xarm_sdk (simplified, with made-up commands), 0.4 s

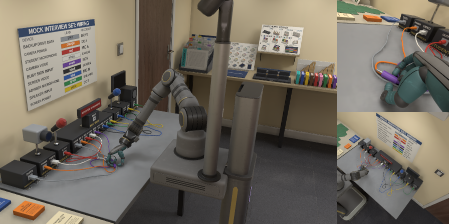R 410 44 0, -27 47 -84, 81 58 6, 9, tips 14 24 90, 15 55 91, 5 36 62. Base. Camera -249 1216 806, 30 -88 -36, -94 -34 4
arm.set_servo_cartesian([410.3, 44.1, -0.2, 175.7, -32.5, 128.0])
arm.set_gripper_position(99)
arm.move_thumb(14.5, 23.7, 90.4)
arm.move_index(14.6, 55.0, 91.1)
arm.move_middle(5.2, 36.5, 62.1)
base.move(0.0, 0.0, 0.0)

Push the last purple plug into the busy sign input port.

arm.set_servo_cartesian([411.2, 42.8, -1.2, 175.9, -32.5, 127.6])
arm.set_gripper_position(33)
arm.move_thumb(14.5, 28.7, 90.4)
arm.move_index(14.6, 50.9, 91.3)
arm.move_middle(5.2, 36.5, 62.2)
base.move(0.0, -0.2, 0.0)
